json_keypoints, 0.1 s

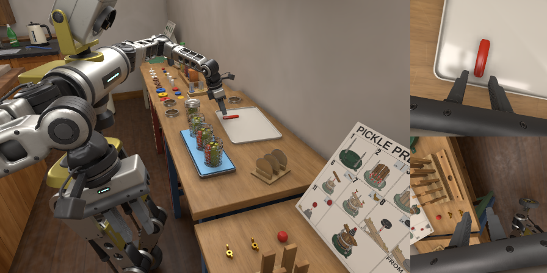R 316 -421 1062, 29 0 -96, -91 -31 -28, 28. L 406 403 909, 26 9 -96, 31 -95 0, 36. Base. Camera 478 -705 1413, -12 86 -50, 99 12 -3
{"right": {"points": [281.2, -420.5, 1176.6, 337.7, -413.1, 1068.4, 294.3, -428.1, 1055.2]}, "left": {"points": [374.4, 392.4, 1024.3, 414.8, 375.8, 909.1, 397.5, 429.3, 909.1]}, "base": [0.0, 0.0, 0.000]}

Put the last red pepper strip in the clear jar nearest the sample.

{"right": {"points": [281.3, -420.7, 1176.8, 337.8, -413.4, 1068.5, 294.4, -428.3, 1055.4]}, "left": {"points": [375.5, 390.9, 1002.9, 415.5, 375.3, 887.6, 398.4, 427.3, 887.6]}, "base": [0.0, 0.1, 0.000]}
